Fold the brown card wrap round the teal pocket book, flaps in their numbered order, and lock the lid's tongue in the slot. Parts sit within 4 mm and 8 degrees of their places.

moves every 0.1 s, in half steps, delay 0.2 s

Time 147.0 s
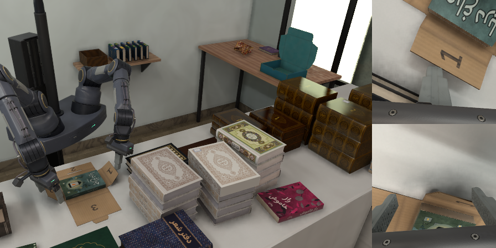C529 R381727505511598515415501553101e332625544 L435728552486596477416500554000e427648638

R540480532504478499500 L463482478490500506500
R542490535503478497500 L463494478490500508500
R540498536505478496500 L461502477490500508500
R536504533506478498500 L465512481490500506500
R534508527504476499500 L469518486490500506500
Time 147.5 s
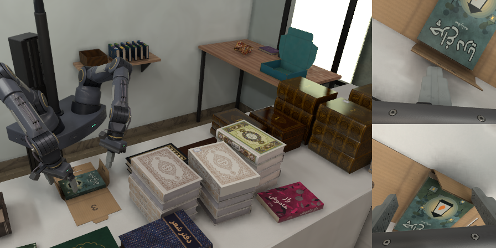C529 R392722513509597520406501535101e335624545 L426723546480593468416500554000e428646639

R529508525504476499500 L475522490490500506500
R519506521504478499500 L479522491491500505500
R513502516504478499500 L482522492493500505500
R508502516504476499500 L487518494
R509502518504470499500 L493514498
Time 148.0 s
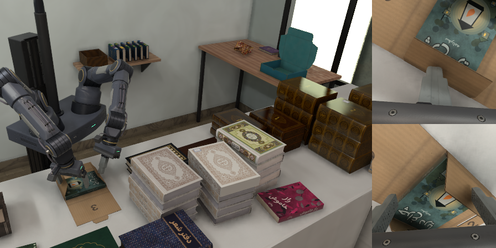C529 R399724519505596526401501515101e339628542 L419728542475589461416500554000e429649639

R508504521504466500500 L499510503
R509508524504464500500
R511512528504464500500
R509514529504464500500
R503514525504464500500
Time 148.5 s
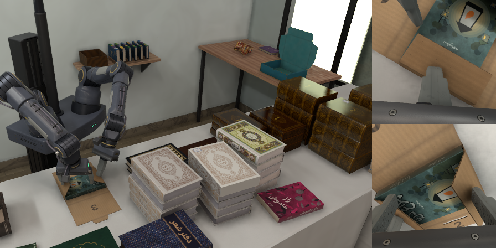C529 R401726523496595530401501486101e343631540 L417730541474588460416500554000e430650638

R498518522504462500500 L501504502501500497500
R495518519504464500500 L501502502
R494516513503478501500
R496512506
R494514502
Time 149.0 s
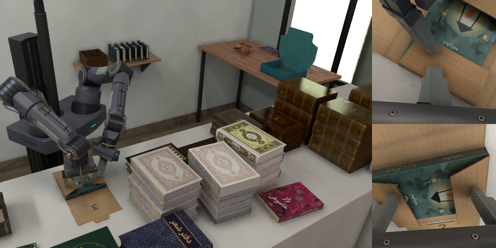C529 R402730528486594531410501456101e348635538 L418731541474588460416500554000e429650638

R494516502
hold
R496512501
hold
hold
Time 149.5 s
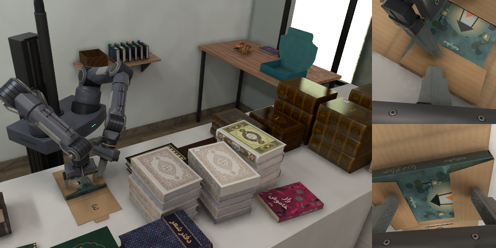C529 R402732529484594530411500454101e349636538 L418731541475588460416500554000e429650638

L496496512504492500500
L492492523511484500500
L483486534517476500500
L480484542522470500540
L472488543522466500540
L467492541522466500540
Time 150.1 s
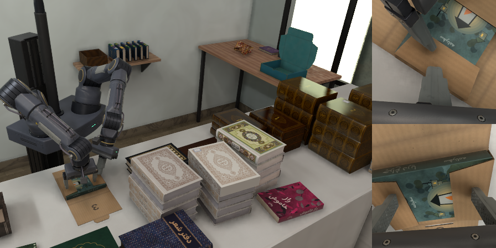C529 R402732529484594530411500454101e349636538 L416730545478591464411497545000e427645638

L463496538523466499540
L463498536523468499540
L459500533523468499540
L457502532522466500540
L455502533522466500540
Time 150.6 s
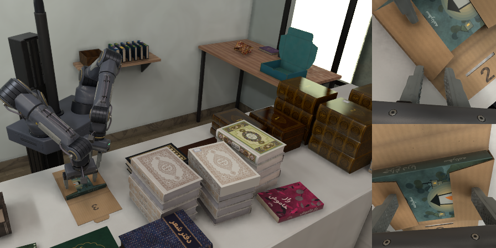C529 R402732529484594530411500454101e349636538 L408728555487597478402491516035e416635637

L455502533523466499531
L453504529524466501500
L456506524523468499500
L454512520523468499500
L453514512522466500500
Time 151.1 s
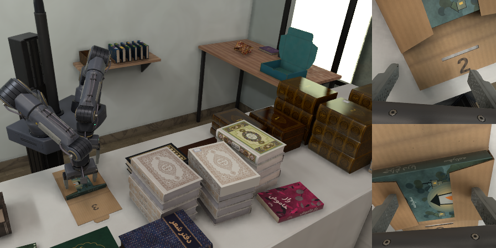C529 R402732529484594530411500454101e349636538 L397729563491599495402491483095e404631634

L454520503522466500500
L459522494522468500500
L469520491518474502500
L477516492513480501500
R497508503 L488516496
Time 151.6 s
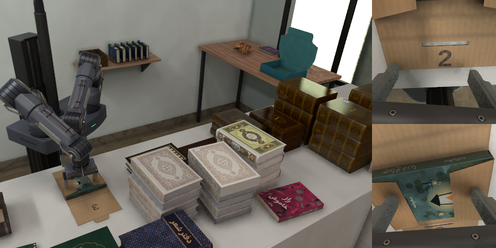C529 R402732529484594530411500454101e349636538 L385734565491599512411497454095e394638626

R500504504 L494518500
R502504506 L499512503500500500500
R505504509
hold
hold
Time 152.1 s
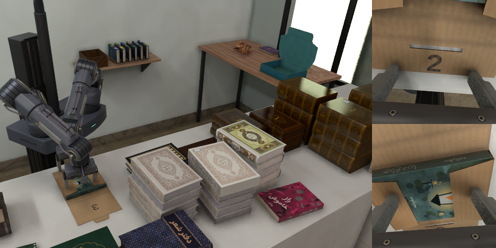C529 R402731529484594530411500454101e349636538 L382737563489598517416500446095e392643622

hold
R500502504502500499508
hold
hold
R497504503499502498500
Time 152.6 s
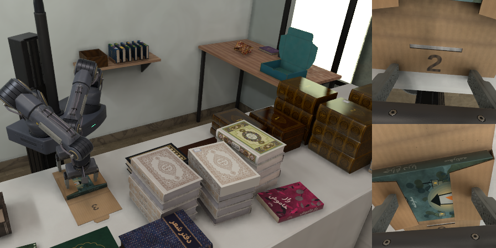C529 R402731529484594530411500454101e349636538 L382737563489598518416500446095e392643622

hold
R494504502
R494504500
hold
hold
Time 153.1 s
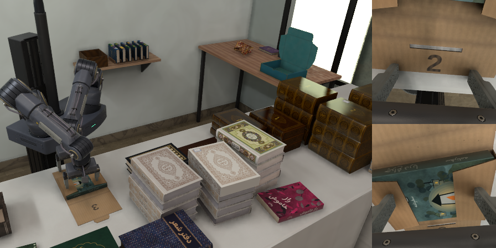C529 R403731529485594530411501454109e349636538 L382737563489598518416500446095e392643622

R494506502
R494510502
hold
hold
hold
R497504503502502499490
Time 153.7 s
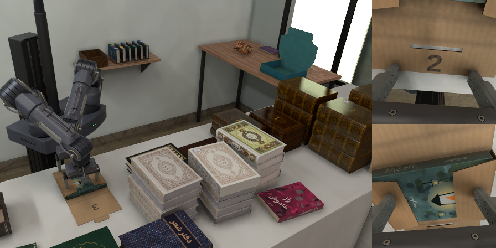C529 R403731529485594530411500454109e349636538 L382737563489598517416500446095e392643622

R497500503
R500500504
R499500503502502499507
R500502504
R499504503
hold
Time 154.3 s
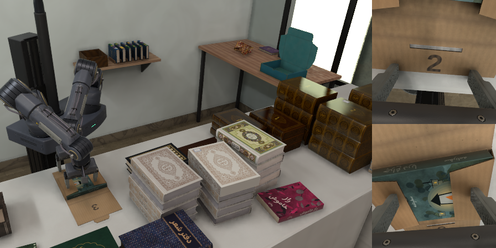C529 R402731529485594530411500454099e349636538 L382737563489598518416500446095e392643622

hold
R497508503
hold
hold
R497508503
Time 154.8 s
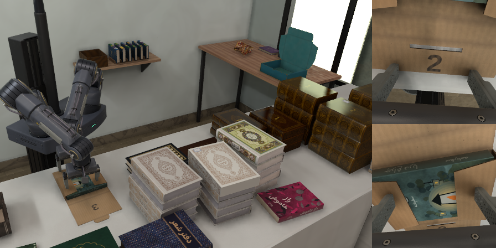C529 R403731529484594530411500454110e350637538 L382737563489598517416500446095e392643622

L500502504
R496510501 L498494505
L494490511
L487490522
L485500523
L492510512
L500512500
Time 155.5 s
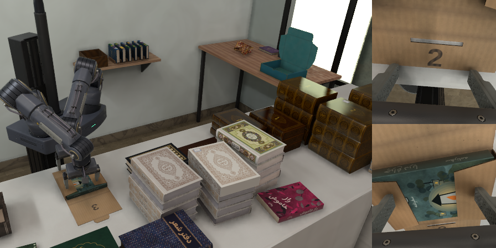C529 R403731529484594531411500454110e350637538 L381736565489598518416500446095e391641624

L507506491
L509500490
L508498493
L505494496
L504492499
